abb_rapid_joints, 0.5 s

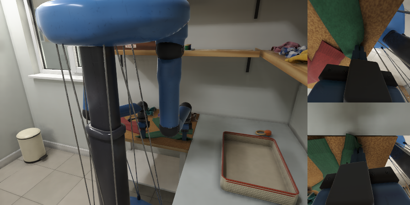R joints -8 -5 98 0 -92 76, 403 -170 794, 1 0 -100, -92 -38 -1, 4. L joints -32 -18 109 0 -92 -36, 288 87 794, 0 0 -100, -93 -38 0, 3. Torso joints 737. Base. Camera -633 -570 1460, 80 49 -35, 52 -85 -2
T_ROB_R: MoveAbsJ [-8.0,-5.1,98.2,0.0,-92.5,75.7], vmax, fine, tool0;
T_ROB_R: g_MoveTo 3.9;
T_ROB_L: MoveAbsJ [-32.1,-17.6,109.3,-0.2,-91.8,-35.7], vmax, fine, tool0;
T_ROB_L: g_MoveTo 3.3;
Set_torso [737.4];
Set_base [0.0,0.0,0.0];

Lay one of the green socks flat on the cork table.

T_ROB_R: MoveAbsJ [-8.3,-5.1,101.1,0.1,-95.2,77.5], vmax, fine, tool0;
T_ROB_R: g_MoveTo 0.9;
T_ROB_L: MoveAbsJ [-31.6,-17.7,112.2,-0.9,-94.2,-37.7], vmax, fine, tool0;
T_ROB_L: g_MoveTo 1.6;
